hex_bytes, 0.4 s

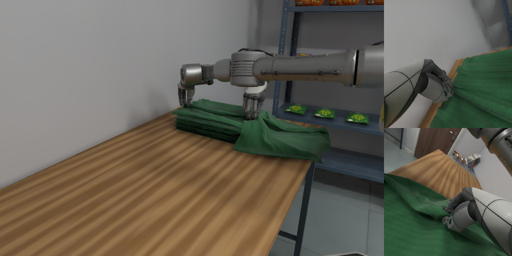R 252 385 1127, -3 100 -3, -63 -4 -77, 0, tips 18 45 132, 25 61 135, 6 61 135, -11 56 132. L -22 386 1314, -5 97 25, 21 26 -94, 0, tips 18 -46 133, 25 -62 135, 6 -62 135, -11 -57 131. Base. Camera 475, 0 36 93, 100 0 0

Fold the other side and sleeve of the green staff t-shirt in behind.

8017F7800800800800FFF80080080080080080080080080080080080080C80C803800800800FEB800800800800800800800800800800800800800800800
